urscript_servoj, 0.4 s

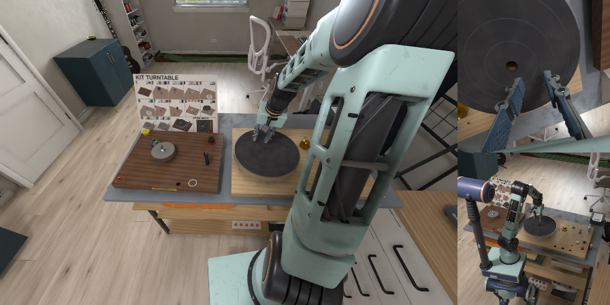R joints 26 21 14 113 2 33 2, 528 -91 125, 27 4 -96, 27 95 12, 38. Torso joints 355. Base. Camera -2 124 640, 66 -9 -74, -14 -99 0
servoj([0.4457, 0.3579, 0.2440, 1.9654, 0.0315, 0.5751, 0.0428])
rq_move(185)
set_torso([0.355])
set_base([0.000, 0.000, 0.0000])

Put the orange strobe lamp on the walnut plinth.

servoj([0.6168, 0.3895, 0.1502, 1.8932, 0.0677, 0.6904, -0.0447])
